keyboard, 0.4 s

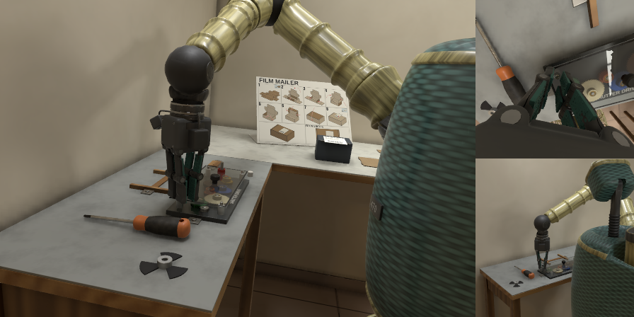R -87 242 654, 0 100 0, 74 0 67, 15. Base. Camera 293, 2 25 97, 100 -9 0

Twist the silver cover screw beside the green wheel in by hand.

> d3 f1 w3 q16 x7
